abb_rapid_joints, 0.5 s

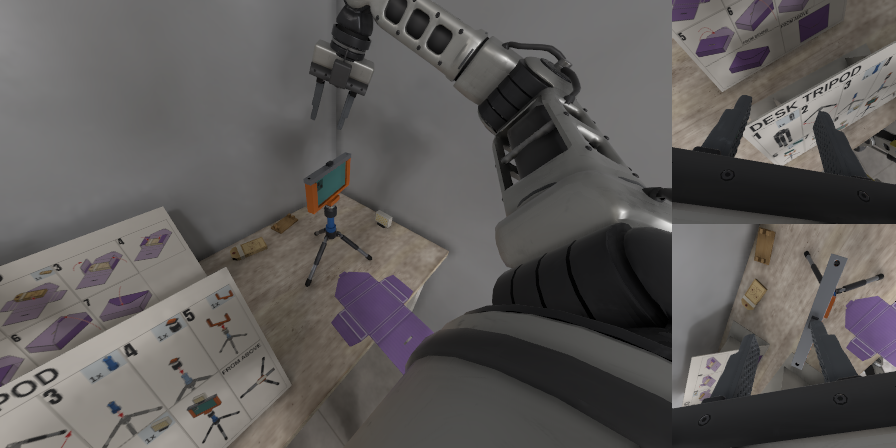R joints 110 61 -83 78 97 -96 64, 519 -379 1202, 31 14 -94, -66 -68 -32, 50. L joints 25 64 2 124 -95 96 -1, 401 298 1095, 40 -32 -86, -62 -78 0, 60. Torso joints 458. Base. Head -40 40. Camera 105 -54 1340, 59 -49 -64, -64 -77 0
T_ROB_R: MoveAbsJ [110.4,60.6,-83.3,77.6,96.7,-96.0,64.4], vmax, fine, tool0;
T_ROB_R: g_MoveTo 49.8;
T_ROB_L: MoveAbsJ [25.3,64.2,2.0,124.1,-94.7,96.2,-0.5], vmax, fine, tool0;
T_ROB_L: g_MoveTo 59.9;
Set_torso [457.5];
Set_base [0.0,0.0,0.0];
Set_head [-40.0,40.1];

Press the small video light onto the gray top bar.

T_ROB_R: MoveAbsJ [103.4,58.9,-85.1,58.9,88.1,-90.6,30.7], vmax, fine, tool0;
T_ROB_L: MoveAbsJ [25.3,64.2,2.0,124.1,-94.8,96.1,-0.5], vmax, fine, tool0;
Set_base [-0.3,0.0,0.0];
Set_head [-39.9,40.1];
